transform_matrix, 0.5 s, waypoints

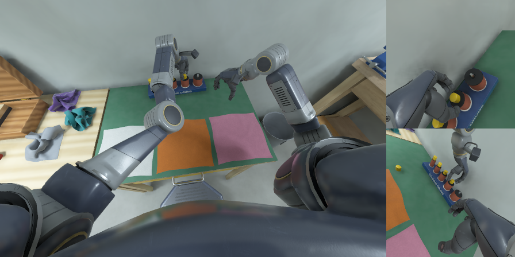R 506 -210 962, 0 1 -100, 87 49 0, 70, tips 15 4 125, 24 89 125, 6 89 125, -10 40 66, -22 39 59. L 706 -46 919, -3 -3 -100, -93 36 1, 40, tips 15 -19 124, 24 -74 126, 6 -74 125, -10 -41 65, -21 -40 59. Base. Head -8 61. Camera 100 -11 1394, 48 -7 -87, -14 -99 0
right matrix: -0.495 0.869 -0.001 0.506 0.869 0.495 0.005 -0.210 0.005 0.002 -1.000 0.962; gripper: 0.070; thumb: 0.015 0.004 0.125; index: 0.024 0.089 0.125; middle: 0.006 0.089 0.125; ring: -0.010 0.040 0.066; little: -0.022 0.039 0.059
left matrix: -0.354 -0.935 -0.028 0.706 -0.934 0.355 -0.032 -0.046 0.040 0.015 -0.999 0.919; gripper: 0.040; thumb: 0.015 -0.019 0.124; index: 0.024 -0.074 0.126; middle: 0.006 -0.074 0.125; ring: -0.010 -0.041 0.065; little: -0.021 -0.040 0.059
base: 0.000 0.000 0.000
head: -0.142 1.060

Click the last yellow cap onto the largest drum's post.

right index: 0.024 0.090 0.125; ring: -0.010 0.040 0.065
left matrix: -0.346 -0.938 -0.028 0.697 -0.937 0.347 -0.031 -0.028 0.039 0.016 -0.999 0.961; gripper: 0.041; ring: -0.010 -0.040 0.066; little: -0.021 -0.039 0.060
